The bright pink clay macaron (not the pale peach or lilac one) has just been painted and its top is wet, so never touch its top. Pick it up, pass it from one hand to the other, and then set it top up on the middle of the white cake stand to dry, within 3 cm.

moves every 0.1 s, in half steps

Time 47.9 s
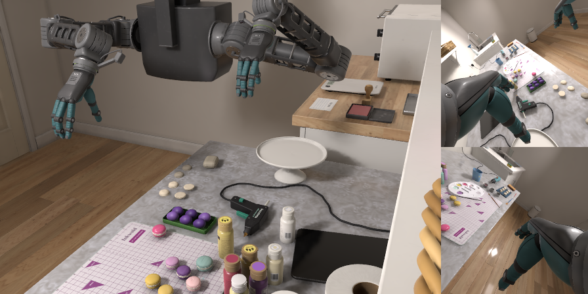C526 R406600497500600500457500410096t515488623i521606624m504606625r487607622e362558593 L515585516500600501544499590096t515512623i521394624m504394625r487393622e586587582

hold
Rm500498500
Ri498500500m500481499r500489501
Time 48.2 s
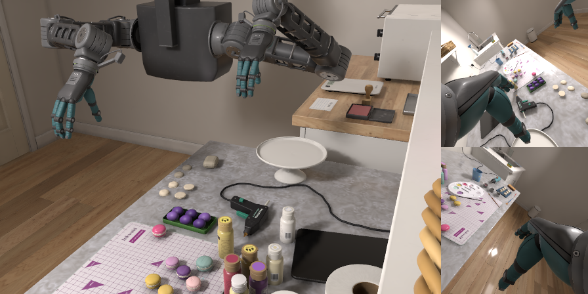C526 R406600497500600500457500410096t515488623i521606624m504606625r487607622e362558593 L515585516500600501544499590096t515512623i521394624m504394625r487393622e586587582

Ri496500500m500456485r500458494
Ri495500500m502445462r502437467
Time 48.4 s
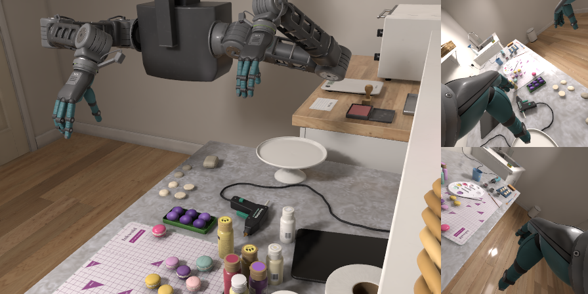C526 R406600497500600500457500410085t515488623i518605624m504571617r487576620e362558593 L515585516500600501544499590096t515512623i521394624m504394625r487393622e586587582

Rm502460457r503451448
Ri498500500m502484470r502479458
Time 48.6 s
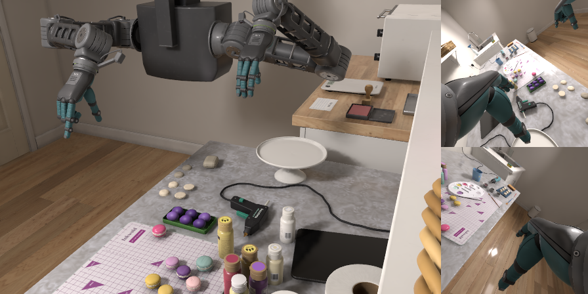C526 R406600497500600500457500410072t515488623i516604624m506545585r490540580e362558593 L515585516500600501544499590096t515512623i521394624m504394625r487393622e586587582

Rm501496488r501497480
Rm500499494r500499493
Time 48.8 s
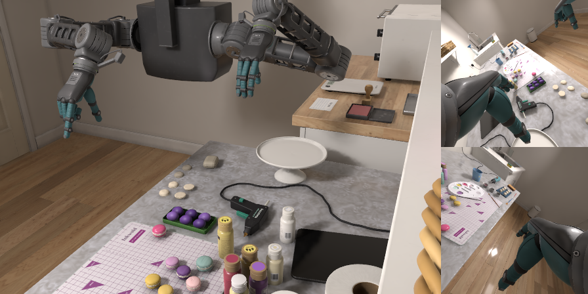C526 R406600497500600500457500410072t515488623i515605624m506544579r490540571e362558593 L515585516500600501544499590096t515512623i521394624m504394625r487393622e586587582

Rm500500495r500500495
Lm500502500
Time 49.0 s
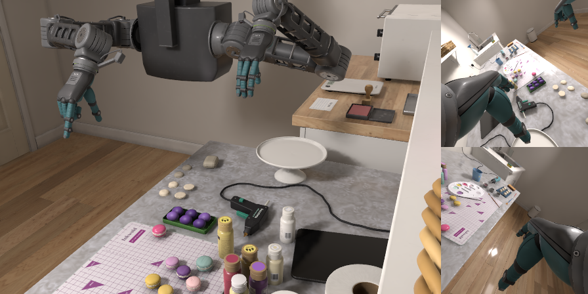C526 R406600497500600500457500410072t515488623i515605624m506544575r490540567e362558593 L515585516500600501544499590096t515512623i521394624m504394625r487393622e586587582

Li498500500m500519499r500511501
Li496500500m500544485r500542494
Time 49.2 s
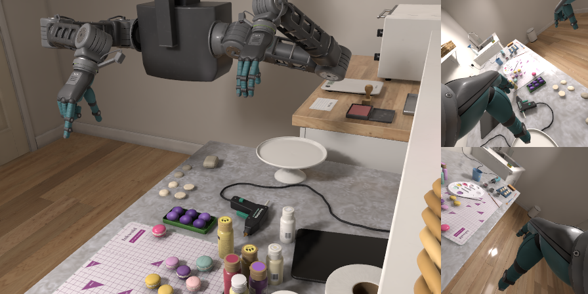C526 R406600497500600500457500410072t515488623i515606624m506544574r490540566e362558593 L515585516500600501544499590096t515512623i520394624m504407625r487401622e586587582

Li495500500m502554462r502563467
Lm502540457r503550448
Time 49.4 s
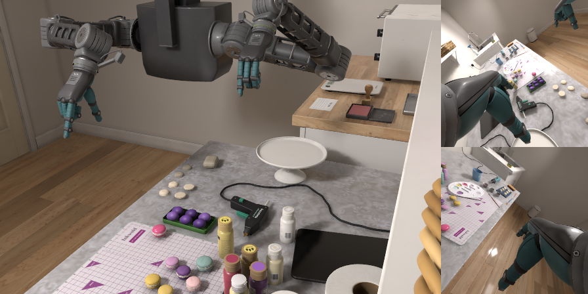C526 R406600497500600500457500410072t515488623i515606624m506544574r490540566e362558593 L515585516500600501544499590076t515512623i517395624m505448598r488451601e586587582

Li498500500m502517470r502522457
Lr501502478
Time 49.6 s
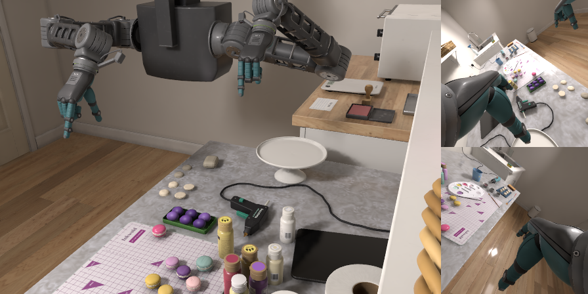C526 R406600497500600500457500410072t515488623i515606624m506544574r490540566e362558593 L515585516500600501544499590071t515512623i516395624m506456580r490461572e586587582

Lm500501494r500500492
Lm500500495r500500496
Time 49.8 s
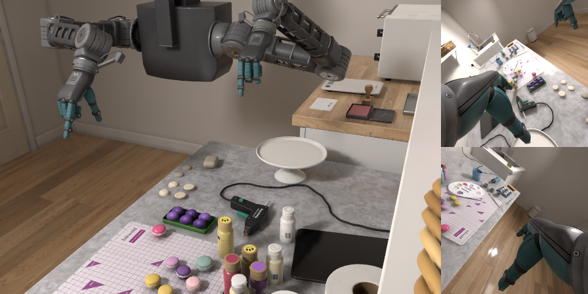C526 R406600497500600500457500410072t515488623i515606624m506544574r490540566e362558593 L515585516500600501544499590072t515512623i515395624m506457578r490460568e586587582

Lr500500498 B500504501
B500516502
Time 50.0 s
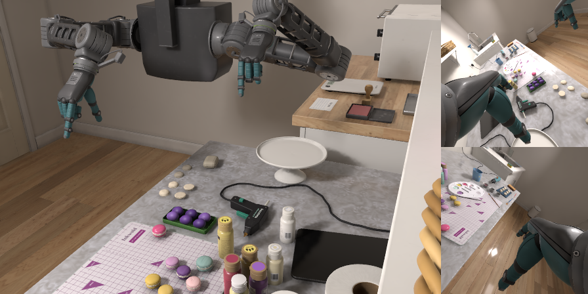C526 R406600496499600500457500410072t515488623i515606624m506544574r490540566e362558593 L515585516500600501544499590072t515512623i515394624m506457574r490460566e586587582

B500532504
B500547506
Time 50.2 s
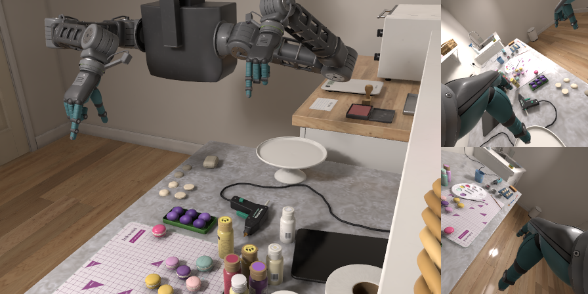C526 R410600494499600500457500410072t515488623i515606624m506544574r490540566e367558590 L520585515500600501543499590072t515512623i515394624m506457574r490460566e591587580

B500557507
B501562508
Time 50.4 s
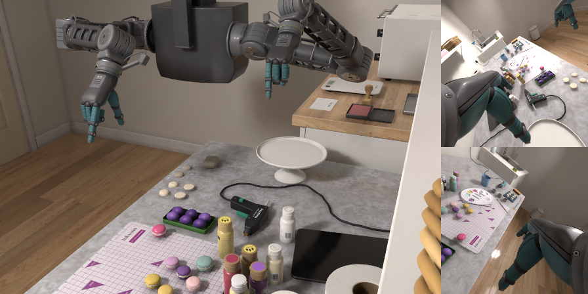C526 R426600487500600500458500409072t515488623i515606624m506544574r490540566e378558584 L535585509500600501542499591072t515512623i515394624m506457574r490460566e602587577

B502562508
B501557507
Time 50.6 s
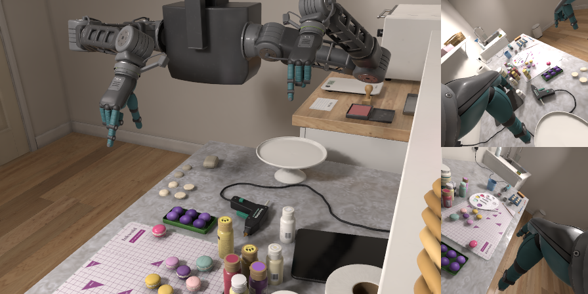C526 R439600481500600500459500409072t515488623i515606624m506544574r490540566e389558578 L548585504500600501541499591072t515512623i515394624m506457574r490460566e614587573

B501547506
B501532504
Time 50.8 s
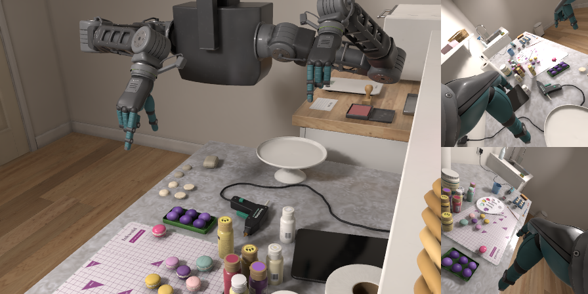C526 R449601476500600500460500408072t515488623i515606624m506544574r490540566e399558572 L557585500500600501540499592072t515512623i515394624m506457574r490460566e623587569

B501516502
hold
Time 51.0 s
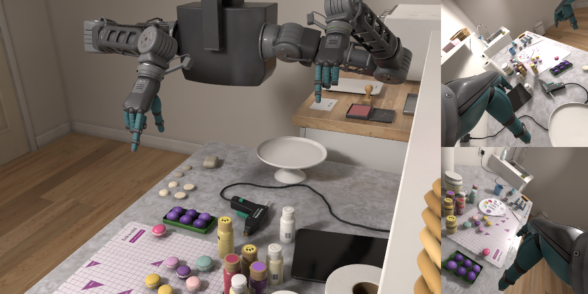C526 R451600475500600500460500408072t515488623i515606624m506544574r490540566e404558570 L560585499500600501540499592072t515512623i515394624m506457574r490460566e628587568

hold
hold
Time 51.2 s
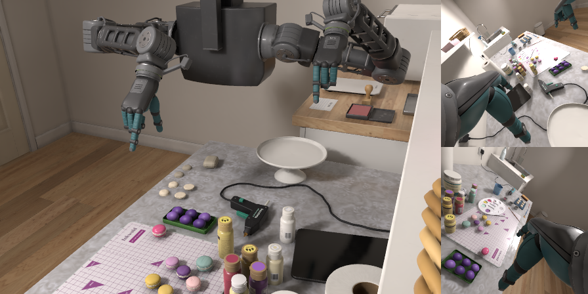C526 R450600475499600500460500408072t515488623i515606624m506544574r490540566e403558570 L559585499500600501540499592072t515512623i515394624m506457574r490460566e627587568

hold
hold
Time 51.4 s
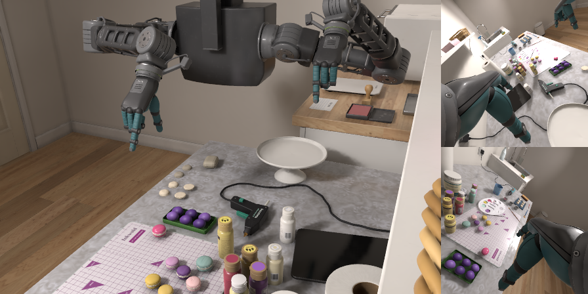C526 R450600475500600500460500408072t515488623i515606624m506544574r490540566e403558570 L559585499500600501540499592072t515512623i515394624m506457574r490460566e627587568

hold
R502514492499496498500t500503501i500497501 L494502499503506505500t500497501i500503501
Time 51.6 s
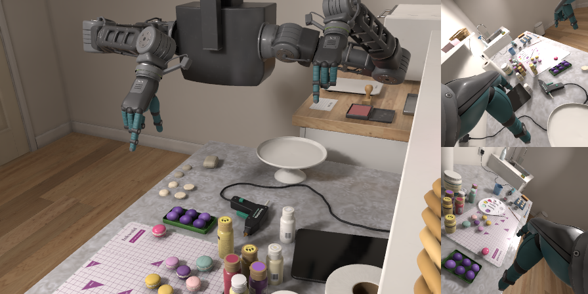C526 R450600475500600500460500408072t515488623i515605624m506544574r490540566e403558570 L559585500500600501540499591072t515512623i515395624m506457574r490460566e627587568

R505530481499492498500t500512501i500489501 L492502498507512512500t500488501i500511501
R507548470498488497500i500489501 L488502496513516520500i500511501
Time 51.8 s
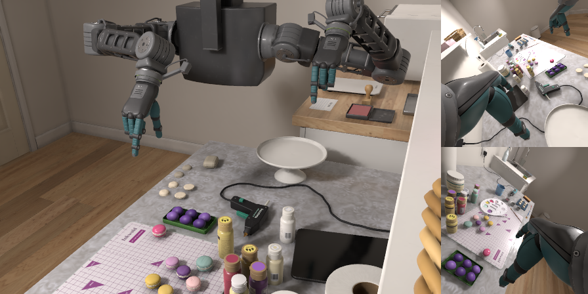C526 R451604473500600500463500407060t515496625i515597625m506544574r490540566e404560570 L557585499495600504545498589060t515504625i515403625m506457574r490460566e627587568

R510556463497484495500t500512500i500487500 L487504494515520524500t500488500i500513500
R509564457497482495500t500511500i500487500 L484506493517522527500t500489500i500513500
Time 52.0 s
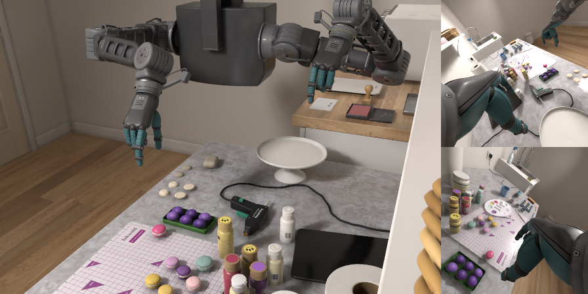C526 R452610469503600499469500405050t515502624i515590625m506544574r490540566e405563569 L556586499487599510552498586050t515498624i515410625m506457574r490460566e627588568

R510570456497482495500t500513500i500488500 L482506494517524527500t500487500i500513500
R510574459497484495500i500492500r500500499 L481506495517524527500t500493500i500505500
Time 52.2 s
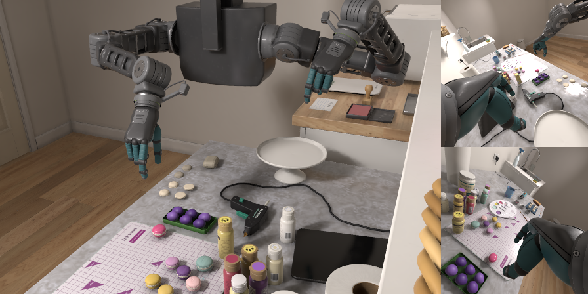C526 R453617464504600498475500403038t515510624i515582625m506544574r490540566e407567567 L554586499479596517559498581037t515490624i515418625m506457574r490460566e627588568

R507576463496484493500t500503500i500497500r500501500 L480506494517526527500t501484499i501514499m500500498r500500498
R503576467497486495500t500506500i500492500r500500499 L480508494519524526500t500498500i500504500m500499500r500499500
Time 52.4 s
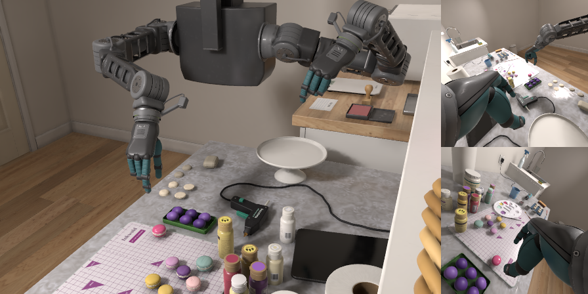C526 R454625461507600498480499402035t515512624i515580625m506544574r490540566e410572566 L551587498472593525566499575027t516483624i516425625m506457573r490460565e627588567

R502576473497488495500t501517498i501482498m500500497r500500497 L481508493519524526500t501487498i501514498m500500499r500500499
R501570483498492497500t500503500i500498500m500499500r500499500 L481508493517524527500t499504500i499495500m500500501r500500501
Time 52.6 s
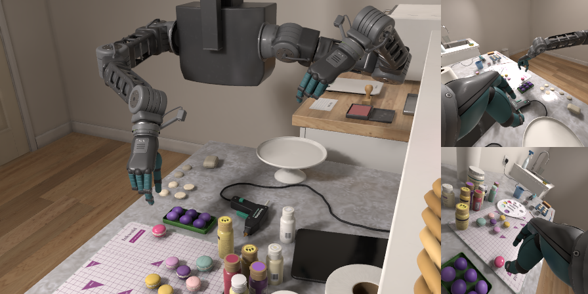C526 R454630459508600498483499401024t515518624i516572625m506544573r490540565e412576565 L549587498467589532570500571025t516482624i516427625m506456573r490459565e626587565

R498564489t499495500i499508500m500500501r500500501 L481508493517524527500i499494501
R497552495t499491501r500500502 L480508494516524526500
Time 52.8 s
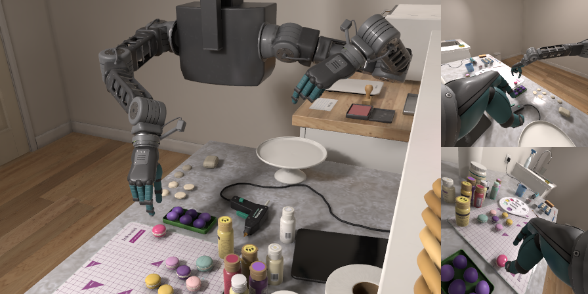C526 R454638457508600498485499401029t515516624i515577625m506543574r490540565e414580565 L547588498461582542577504564030t515484624i515422625m506456574r490460566e626586564

R496544498t500495500 L480506494516522526500
R497534499 L482506494515518524500
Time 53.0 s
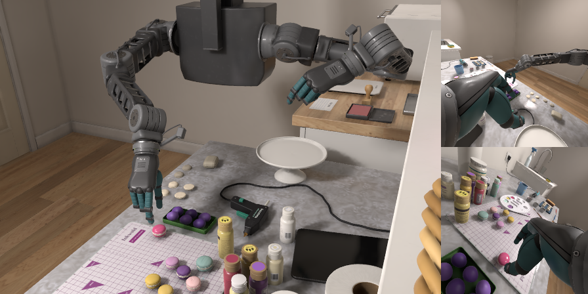C526 R454642457508600497485499401033t515514624i515580625m506544574r490540566e415582565 L545588497457576549581508558032t515486624i515421626m506456574r490460566e625583562

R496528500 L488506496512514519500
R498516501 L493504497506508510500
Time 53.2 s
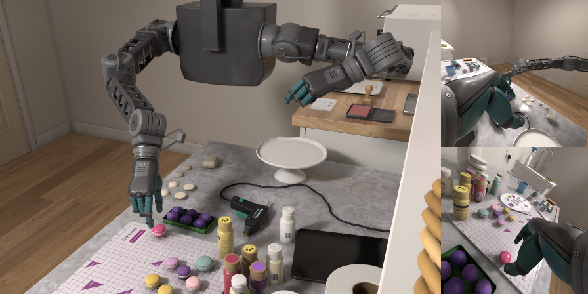C526 R454645457508600497485499401033t515514624i515580625m506544574r490540566e415584565 L544589497455572553583511555032t515486624i515421626m506456574r490460566e625582560

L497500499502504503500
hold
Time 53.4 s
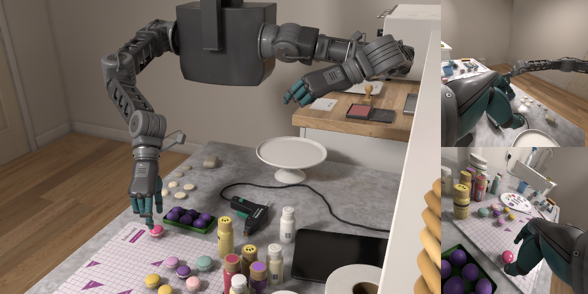C526 R454645457508600497485499401033t515514624i515580625m506544574r490540566e415584565 L543589497455571554583511554032t515486624i515421626m506456574r490460566e625581559

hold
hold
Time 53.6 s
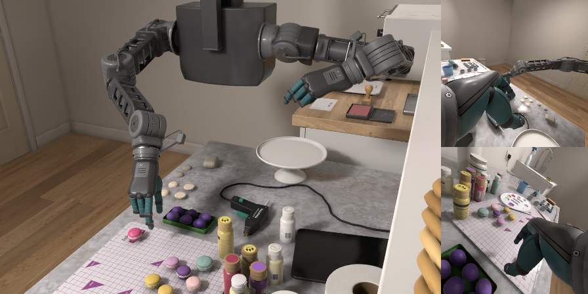C526 R454645457508600497485499401033t515514624i515580625m506544574r490540566e415584565 L543589497455571554583511554032t515486624i515421626m506456574r490460566e625581559

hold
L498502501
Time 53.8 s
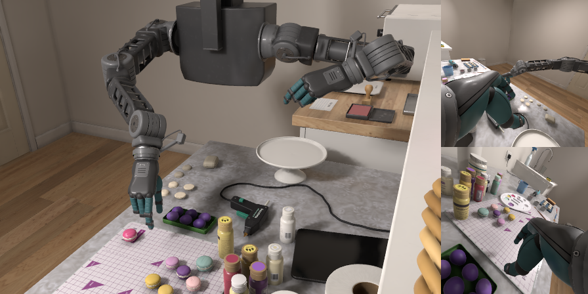C526 R454645457508600497485499401033t515514624i515580625m506544574r490540566e415584565 L543589497455571554583511554032t515486624i515421626m506456574r490460566e625581559

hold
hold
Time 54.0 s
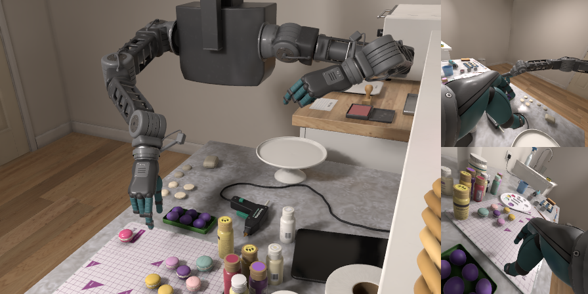C526 R454645457508600497485499401033t515514624i515580625m506544574r490540566e415584565 L543589497455571554583511554032t515486624i515421626m506456574r490460566e625581559

hold
R483500496
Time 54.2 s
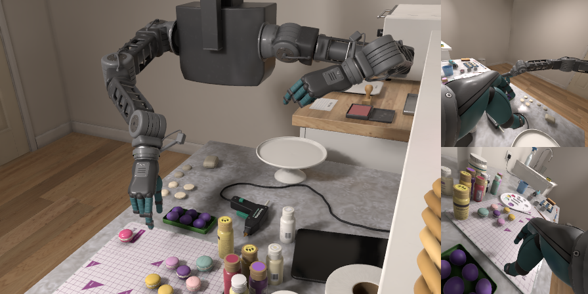C526 R454645457508600497485499401033t515514624i515580625m506544574r490540566e415584565 L543589497455571554583511554032t515486624i515421626m506456574r490460566e625581559

R464500492
R443500488
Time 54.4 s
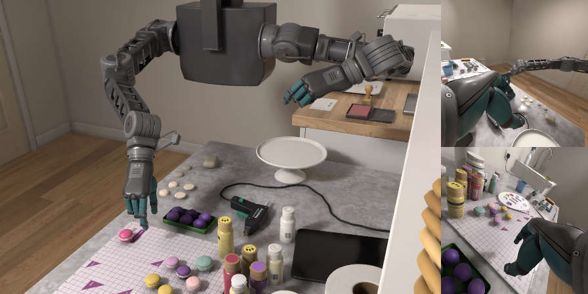C526 R449645456508600497485499401033t515514624i515580625m506544574r490540566e415584565 L543589497455571554583511554032t515486624i515421626m506456574r490460566e625581559

R435500486
R438502487
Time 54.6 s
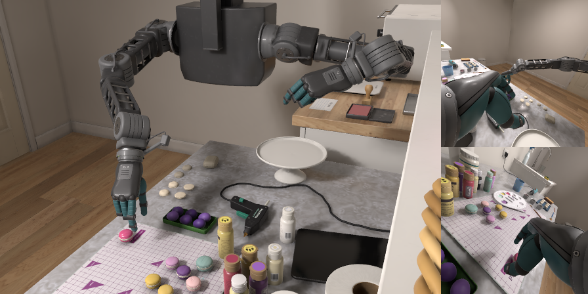C526 R443645455508600497485499401033t515514624i515580625m506544574r490540566e413584566 L543589497455571554583511554032t515486624i515421626m506456574r490460566e625581559

R446502489
R459500490
